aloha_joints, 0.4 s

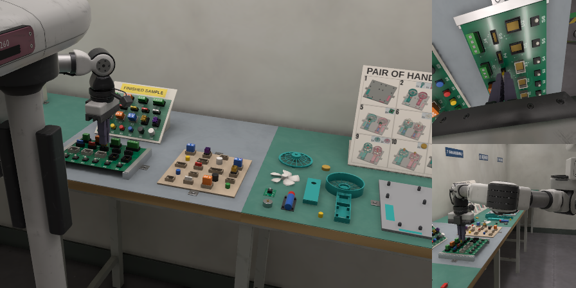R joints -59 98 90 112 82 88 40, 699 25 857, 0 1 -100, -100 4 0, 4. Torso joints 561. Camera -449 -550 1427, 89 19 -41, 23 -97 5
[-1.033, 1.714, 1.565, 1.952, 1.437, 1.530, 0.699, 0.03, 0.561]

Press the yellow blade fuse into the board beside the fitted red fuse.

[-1.032, 1.693, 1.596, 1.954, 1.466, 1.509, 0.698, 0.00, 0.561]
